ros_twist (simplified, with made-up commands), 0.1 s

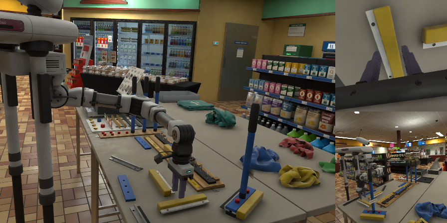R 423 -551 66, 0 1 -100, 38 92 1, 40. Base. Camera -286 -1088 583, 73 64 -24, 66 -74 6

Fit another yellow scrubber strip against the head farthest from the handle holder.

twist: {linear: {x: 0.000, y: 0.001, z: -0.094}, angular: {x: -0.01, y: 0.03, z: 0.03}}
gripper: {position: 0.040}
cmd_vel: {linear: {x: 0.000, y: 0.000}, angular: {z: 0.00}}
